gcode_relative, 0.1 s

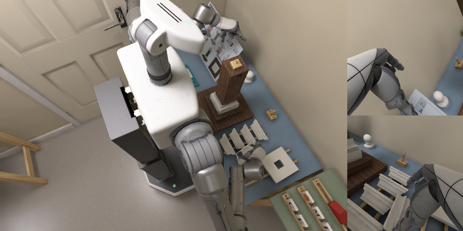R 383 -229 766, -8 36 -93, 98 22 0, 73, tips 9 -10 133, 17 112 134, 7 47 80, -11 44 72. L 540 302 992, 31 -21 -93, -76 53 -37, 71, tips 9 10 133, 17 -108 136, 7 -47 80, -11 -44 71. Base. Camera -9 -349 1997, 8 36 -93, 92 -39 -8

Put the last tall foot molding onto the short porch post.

T1 G91 G1 X-1.9 Y3.8 Z-3.7 A-4.0 B-1.0 C-0.9 S73.4
T2 G91 G1 X0.0 Y0.0 Z0.0 A0.0 B0.0 C0.0 S71.7
